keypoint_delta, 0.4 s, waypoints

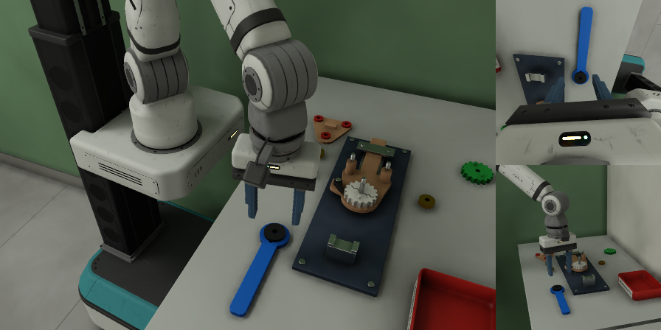R 33 471 445, 0 100 -1, -97 0 23, 54. Base. Camera 562, -1 65 76, 100 1 0

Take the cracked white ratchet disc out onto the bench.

R580498548509501558492500445 B500500500
